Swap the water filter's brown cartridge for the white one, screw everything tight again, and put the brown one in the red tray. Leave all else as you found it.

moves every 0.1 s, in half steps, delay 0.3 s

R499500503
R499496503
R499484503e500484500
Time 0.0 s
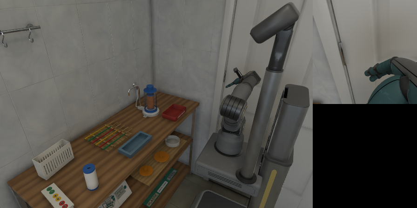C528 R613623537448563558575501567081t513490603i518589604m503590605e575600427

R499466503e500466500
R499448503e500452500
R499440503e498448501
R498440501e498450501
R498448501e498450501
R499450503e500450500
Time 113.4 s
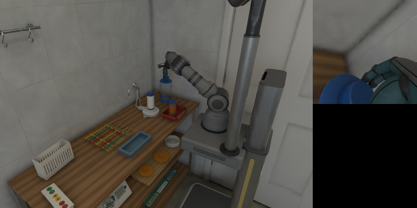C528 R517635612500600500479500598041t513509605i519562605m504563605e534581510

R466396459500456500500
R460402451498456501500
R453410444498456501500
R448420435500456500500
R441430430500456500500
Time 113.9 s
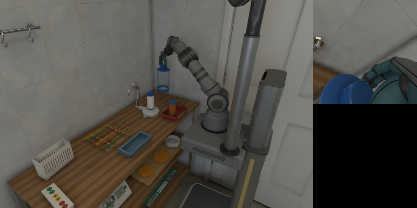C528 R512613606500600501450499586041t513509605i519562605m504563605e541573508

R434444422500456500500e509486479
R432458418498456501500e504490477
R432486418498456501500
R439510426498458501500
R457544451498462501500
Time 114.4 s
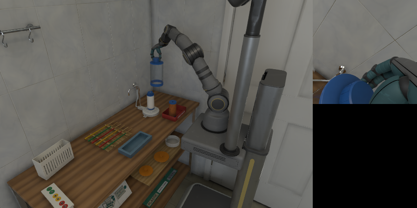C528 R499597590500600501424499565041t513509605i519562605m504563605e546567504

R478570473500464500500
R492588490500464500500
R499596498500462500500
R501598502500462500500
R503598501500462500500
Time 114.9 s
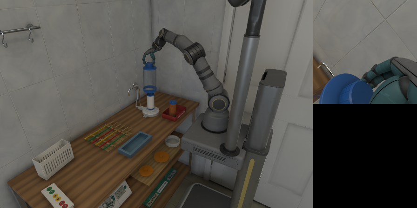C528 R489605578500600500407499538041t513509605i519562605m504563605e547566500

R503598501500462500500e479526532
R502594499500464500500e475530534
R500580500500468500500
R500562500500468500500
R503536501500442500500
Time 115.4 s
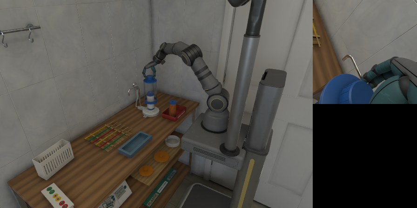C528 R489627578499600500400499509041t513509605i519562605m504563605e545569505

R503516501500408500500t503527494i498484496m500490497
R503502501500388500500
R503500501500386500500
R504504500497416499500
R504512500498454501500
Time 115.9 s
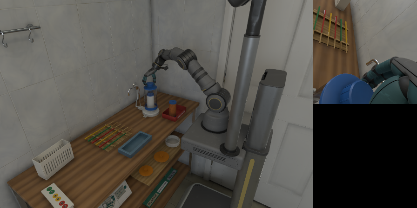C528 R489638577500600500407500463040t513509605i518562605m503563605e541578516

R502514499
R499514498
R500512500t500526495
hold
hold
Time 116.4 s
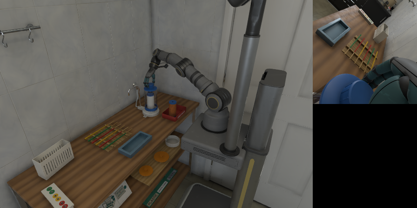C528 R490640577499600499434499425040t514510604i517563605m503562605e540593530

R502498504499542498500e493456463
R500498504499584498500
R500498504502616499500
R502500504502624499500
R502500504500624500500e511424400
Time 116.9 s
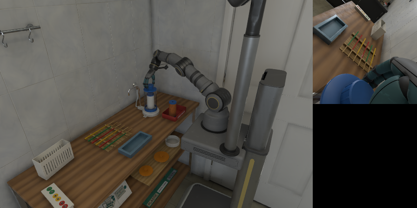C528 R489641577500600499420499440040t514510604i517563605m503563605e539587525

R502500504500622500500
R504500503500622500500
R504500503499622498500e490476407
R505502504499624498500
R505502504501622497500t500524495i500482496m501488497e431542399
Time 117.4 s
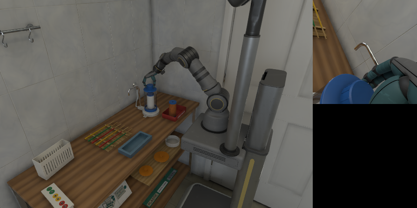C528 R489641578499600500402499521040t513510604i517563605m503563605e541572507

R504500503502622499500
R504500503502622499500
R503498501502624499500
R503498501501624497500
R503500501501624497500e443620525
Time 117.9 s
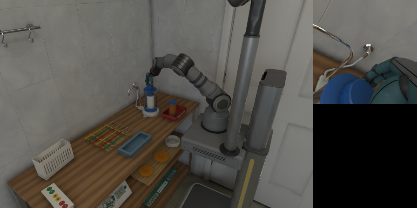C528 R489641578499600499460500592040t514511604i519563605m504564605e532575487

R503500501501624497500
R504500498501622497500
R504500498500616500500t501519497i499487497m500491498
R504500498500588500500t501506499i499496499m500497499
R504500498500554500500t501499500i500501500m500501500
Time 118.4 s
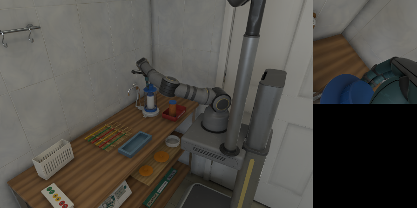C528 R489641579500600500552500585040t512510604i519563605m504564605e516602484

R501500497500520500500t501499500
R501500497498492501500t500499500i500502500m500502500
R499500498498450501500t500498500i500502500m500502500e486494433
R498498501498412501500t500495500i500507500m500506500
R498498501501386502500t500492500i499513500m500511500
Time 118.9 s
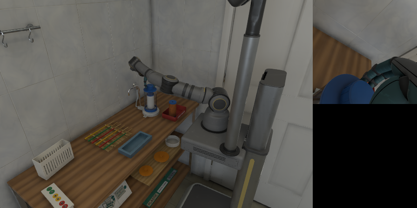C528 R490642578501600501587499550045t512508604i519565606m504565606e517607503

R500498500503378501500t501495500i499512499e512442397
R502500499502376499500i499506500
R503500501502376499500
R503500501502376499500i500499500
R503502501500378500500e591368550
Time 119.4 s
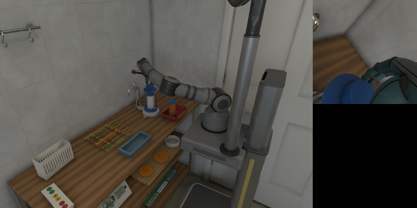C528 R489642578499600500532500595063t512501604i518578605m504576606e517601484

R502500499500378500500
R500498500501376502500e592420598
R498492501504376503500
R498492501502376504500t500504500i500497500m499497500
R498494501501376502500m499499499
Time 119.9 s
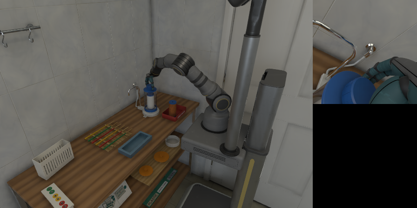C528 R489643578501600499442501581064t513501604i518577605m504577606e532575487

R501498502498374501500t500512500i500492500m500496499
R503500501498374501500t500502500i500499500m500499500e487564596
R504502500498376501500t500510500i500493500m500496500
R504502500497380499500t500498500i500501500m500499500
R504504500499386498500t499499500i500498500m500499500
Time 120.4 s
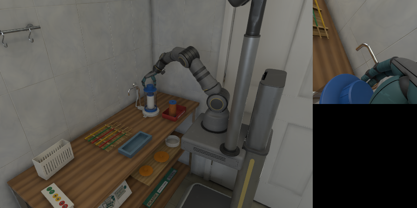C528 R489641578500600501400500499053t513508604i518572605m503574605e542572508

R504504500497420499500i500495500m500495500
Ri500495500
R504502500497494499500i500495500m500495500
R502500499500506500500i499500500m500495500
R502500499500508500500i499500500m500495500
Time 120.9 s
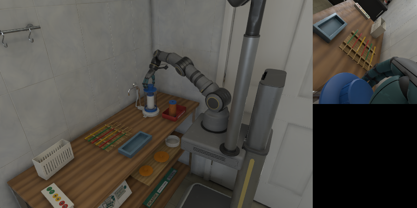C528 R489641578499600500431500427049t513507604i518568605m503570605e540591528

R500500500500508500500i500501500m500495500
R501500502499510498500t500505500i500497500m500499500
R501500502499516498500t501513499i500492499m500497499
R501500502500548500500t502522497i500486498m500494498
R499500503500588500500t502524496i500484497m500492498e501420427
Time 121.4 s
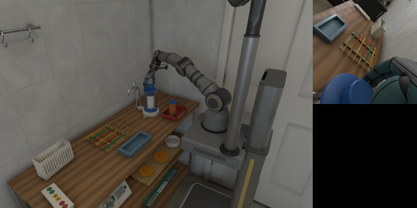C528 R489642577499600499429499429046t512507604i517567605m503565605e540591529

R500498500502618499500
R501498502500630500500t502525495i499482496m500490498
R501500502500632500500
R501500502500632500500e506450399
R503502501501632497500
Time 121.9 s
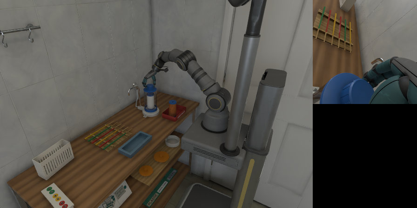C528 R489642578500600500403500477041t512511605i518565605m503564605e540580518

R504502503501632497500e458504395
R504502503502632499500
R504502503502632499500
R502500504502632499500
R501498502504634498500e399652446
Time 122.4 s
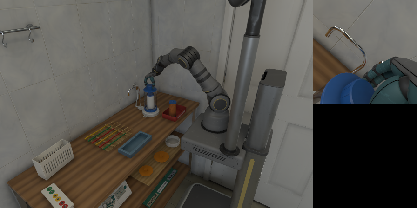C528 R489642578500600499430501572040t512511604i518565605m503564605e540569496

R501498502503634496500
R501500502501634497500t502522496i499485497m501492498
R503500501501634497500t503524495i499484497
R503500501500632500500t503522496i499485497
R503500501502604499500t501509499i500494499m500497499
